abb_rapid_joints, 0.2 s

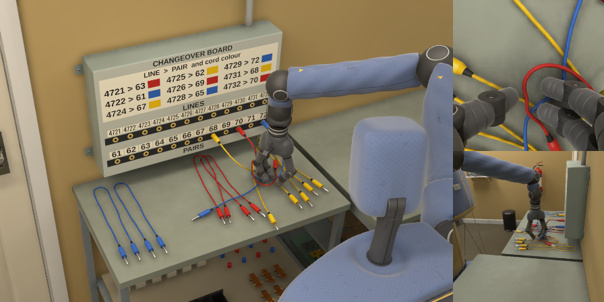R joints 111 40 -122 97 -71 12 117, 812 -307 32, 1 -3 -100, 89 46 0, 21, tips 0 -22 177, 15 22 178, -15 21 178. Torso joints 596. Base. Camera -484 616 1312, 69 -40 -60, -48 -88 3
MoveAbsJ [110.8,39.7,-121.8,96.8,-71.2,12.0,117.4], vmax, fine, tool0;
g_MoveTo 20.9;
Set_thumb [0.0,-21.9,176.7];
Set_index [15.2,22.1,177.9];
Set_middle [-15.2,20.8,177.8];
Set_torso [595.8];
Set_base [0.0,0.0,0.0];

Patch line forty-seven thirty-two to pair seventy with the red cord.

MoveAbsJ [109.3,40.3,-119.7,96.9,-71.9,11.8,128.3], vmax, fine, tool0;
g_MoveTo 20.2;
Set_thumb [0.0,-22.3,176.6];
Set_index [15.2,22.0,177.9];
Set_middle [-15.2,20.7,177.8];
